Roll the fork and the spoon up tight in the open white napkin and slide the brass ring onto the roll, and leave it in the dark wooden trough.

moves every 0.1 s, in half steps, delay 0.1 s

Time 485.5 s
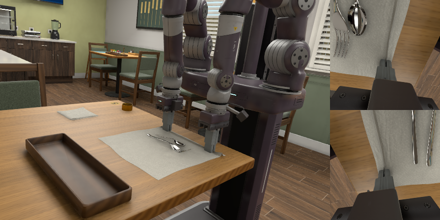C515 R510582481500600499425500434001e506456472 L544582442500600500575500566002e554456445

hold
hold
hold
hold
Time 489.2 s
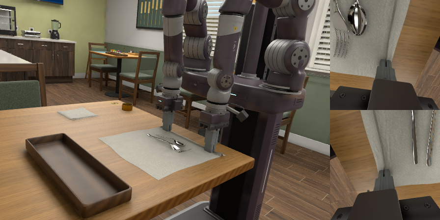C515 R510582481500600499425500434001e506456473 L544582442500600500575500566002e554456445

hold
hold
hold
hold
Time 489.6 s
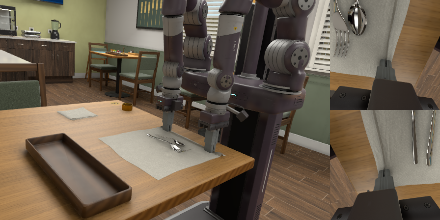C515 R510582481500600499425500434001e506456473 L544582442500600500575500566002e554456445

hold
hold
hold
hold
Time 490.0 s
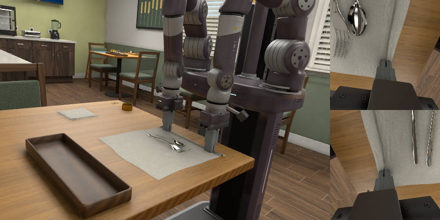C515 R510582481500600499425500434001e506456473 L544582442500600500575500566002e554456445

hold
hold
hold
hold
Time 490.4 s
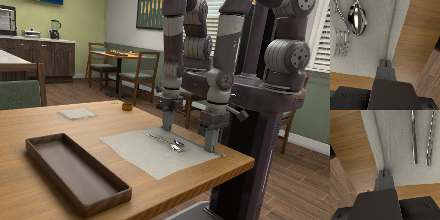C515 R510582481500600499425500434001e506456473 L544582442500600500575500566002e554456445

hold
hold
hold
hold
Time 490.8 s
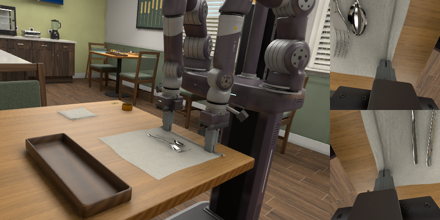C515 R510582481500600499425500434001e506456473 L544582442500600500575500566002e554456445

hold
hold
hold
hold
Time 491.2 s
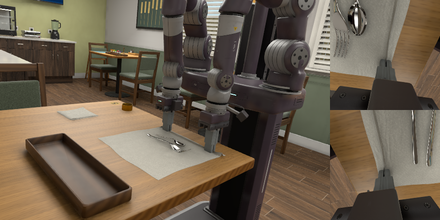C515 R510582481500600499425500434001e506456473 L544582442500600500575500566002e554456445

hold
hold
hold
hold
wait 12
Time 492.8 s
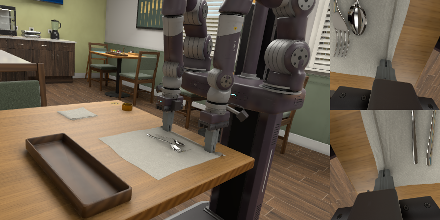C515 R510582481500600499425500434001e506456472 L544582442500600500575500566002e554456445

hold
hold
hold
hold
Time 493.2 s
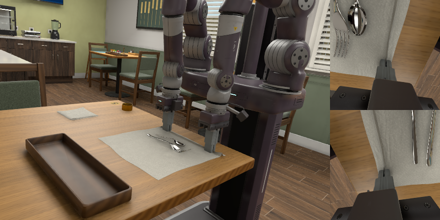C515 R510582481500600499425500434001e506456472 L544582442500600500575500566002e554456445

hold
hold
hold
hold
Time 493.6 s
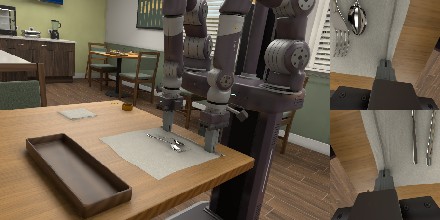C515 R510582481500600499425500434001e506456472 L544582442500600500575500566002e554456445

hold
hold
hold
hold
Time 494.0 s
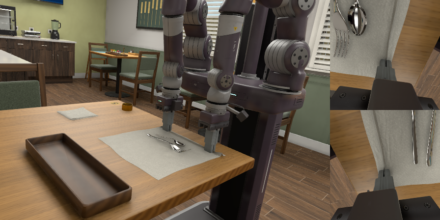C515 R510582481500600499425500434001e506456472 L544582442500600500575500566002e554456445

hold
hold
hold
hold
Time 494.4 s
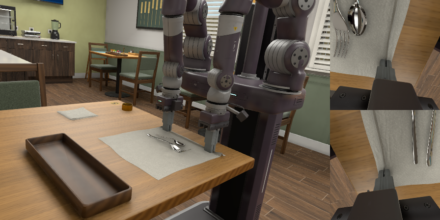C515 R510582481500600499425500434001e506456472 L544582442500600500575500566002e554456445

hold
hold
hold
hold
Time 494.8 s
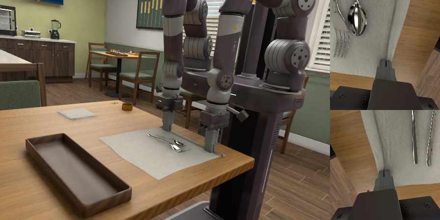C515 R510582481500600499425500434001e506456472 L544582442500600500575500566002e554456445

hold
hold
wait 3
R499494498 L499494498
R497484497 L497484497
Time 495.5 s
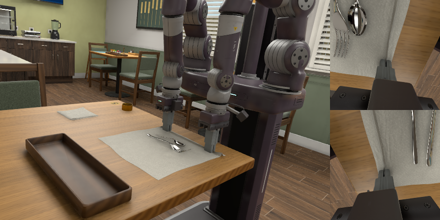C515 R510582481500600500425500434001e506456473 L544581442500600500575500566002e554456445

R492470493 L492468493
R486458489 L486456489501500497500
R478454481 L478454479
R470456472502498499500 L467456471
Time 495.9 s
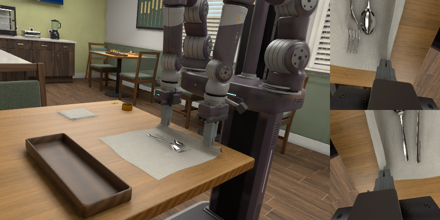C515 R508575478500600499425500434001e507449477 L541574440500600500575499566002e557450445

R459466463504498498500 L459466463501500497500
R453478460505500496500 L453478460504500494500
R452490458506500493500 L450492457506500493500
R452500456507500492500 L452502456507500492500
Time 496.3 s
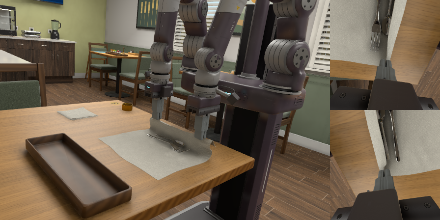C515 R500568471502600502425503434001e506443483 L533568432503600502575496566002e558447441

R452512458507500492500 L453512460507500492500
R456522461507500490500 L456522461507500492500
R463528466507502492500 L463528466506500493500
R467532471505500496500 L468532473505500496500
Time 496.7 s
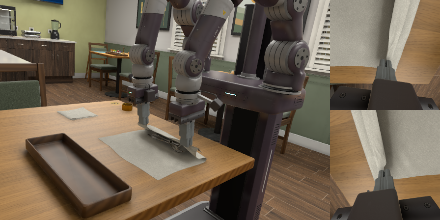C515 R488571461510599509426514434001e499450479 L521571422511599510574486566002e550454434

R474532477503500497500 L475532478503500497500
R482528484 L481530482
R490520492500500500500 L489520490500500500500
R494510496 L496510495
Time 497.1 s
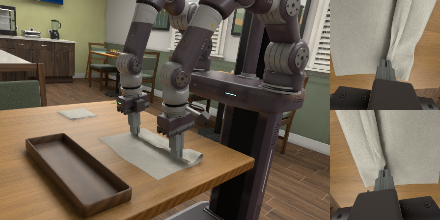C515 R482578456513599512426517435001e494459474 L516578417514598512574482565002e543464429

hold
R500500500
hold
hold
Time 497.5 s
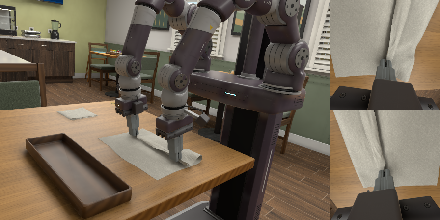C515 R482579455513599511426517435001e493460474 L515579417513598512574482565002e542465428

R503498501500500500513 L501500502500500500513
hold
hold
R501500502
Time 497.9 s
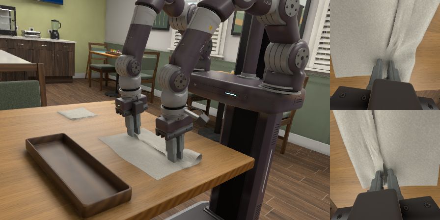C515 R482579455513599511426517435014e493460474 L515579417513598512574482565015e542465428

R501498502500500500503 L503496501500500500503
R500486504498502496500 L503486503503498503500
R501472508492502493516 L506472504510498507516
R503462516483504486500 L513462505517496514500
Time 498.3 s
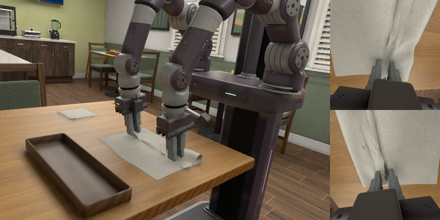C515 R482578456514598511426518435017e493460475 L516578417512598513573482565018e543464428

R507460525473506479517 L526460508523494522517
R511468534464506474500 L535468509527494532500
R513480538460506474519 L537480510530494537519
R512494532457504478500 L533494509527494540500
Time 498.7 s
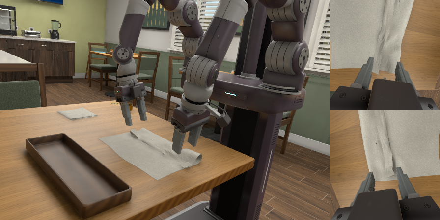C515 R483570462530594487426515434065e488453486 L522570418492594532574485565065e554457424

R511506524455504483504 L526504510523494542504
R510514517457504487500 L521514508518496540500
R508520514463502490500 L516520506516498535500
R504528509478500495500 L509528505510500522500
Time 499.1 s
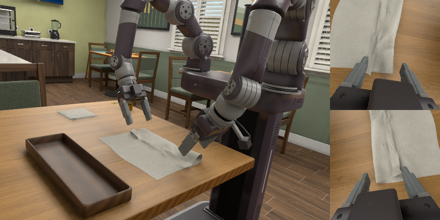C515 R485572467540583461425505434074e478457499 L527571420466583545575495566074e565461417

R504534505490500498500 L506534504504500509500
R503526503 L503526503
R503512503500500500500 L503514503
R501504502 L503506501
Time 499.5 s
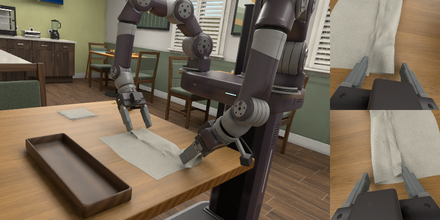C515 R486578468542576452425499434074e474466503 L528578420458576549575499566074e567469412

R500502500
L500500500
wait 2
R501500502
hold
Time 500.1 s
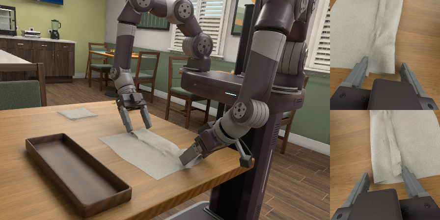C515 R486579468542577452425500434074e474467502 L528579420458577548575499566074e567470412

R503502501 L501500502
R503502501 L501502502
hold
R500502500 L503502501
R500504500
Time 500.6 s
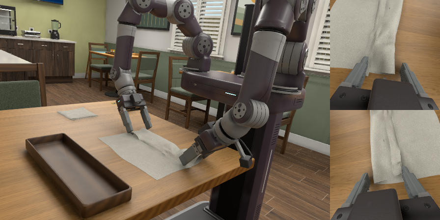C515 R486580468542577452425500434074e474468502 L528579420458577548575499566074e567470412

L501502502500500500500
hold
hold
hold
R501502502502500499482 L500500500499500498481
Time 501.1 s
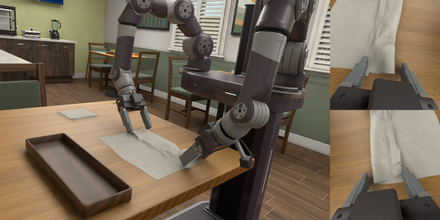C515 R486580468542576451425499433073e474468503 L528579420457577548575500566074e567471412

R500502500
R499502498502500499474 L500500500502500499465
L500500500
R502502499502500499490 L499500498500500500490
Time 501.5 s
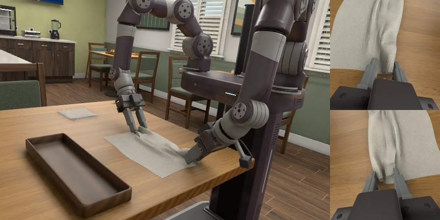C515 R485580468542577452425499433036e474468502 L528579420457577548575500566037e567470412

R499502498502500499490 L499500498500500500490
R499502498500500500490 L497500499500500500490
R499502498500500500490 L497500497499500498490
R502502499502500499492 L499500498499500498491
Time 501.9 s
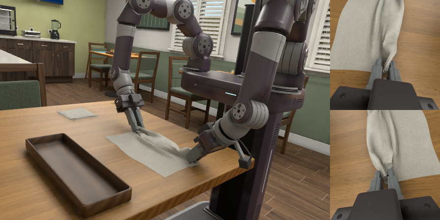C515 R485580467542576452425499434016e474468502 L527579419457576548575500566017e567471411

R502502499500500500492 L500500500500500500491
R503502501502502499495 L501500502502498499495
R503500503507512492500 L503498501506488493500
R502498504515524484500 L504498500513476485500
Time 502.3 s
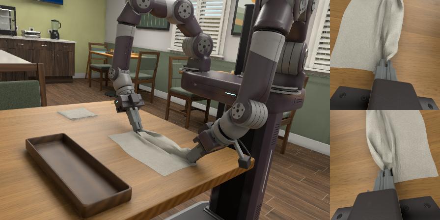C515 R484580467542577452425500434003e474468502 L527579419458577549575499567004e566471411

R502494505523540474500 L506494499523460472500
R501492508533556465500 L507492501529444463500
R501492508537564459500 L505492502533436461500
R502492505537564459500 L505492502535436460500
